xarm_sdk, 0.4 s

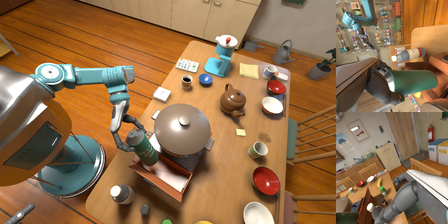R 517 -145 318, 39 79 -47, 84 -51 -18, 96, tips 15 -12 123, 21 106 124, 4 106 125. L 586 168 263, 80 -9 -59, 11 99 0, 59, tips 15 -10 125, 21 -85 125, 4 -83 125. Camera 751 18 780, -19 50 -85, 91 42 5
right.set_servo_cartesian([517.5, -145.1, 317.6, -158.9, -59.8, 40.0])
right.set_gripper_position(850)
right.move_thumb(15.0, -12.0, 123.1)
right.move_index(21.2, 105.6, 124.3)
right.move_middle(4.0, 106.3, 125.3)
left.set_servo_cartesian([586.1, 168.5, 262.6, -179.9, 53.8, 173.9])
left.set_gripper_position(526)
left.move_thumb(15.3, -9.9, 124.5)
left.move_index(21.1, -85.2, 125.4)
left.move_middle(3.7, -83.5, 125.5)

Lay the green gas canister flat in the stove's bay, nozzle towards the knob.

right.set_servo_cartesian([517.1, -145.1, 317.8, -159.0, -59.8, 40.1])
left.set_servo_cartesian([587.2, 169.8, 226.4, -179.9, 53.9, 174.4])
left.set_gripper_position(394)
left.move_thumb(15.8, -42.9, 117.7)
left.move_index(20.3, -64.1, 122.6)
left.move_middle(4.0, -70.7, 123.1)
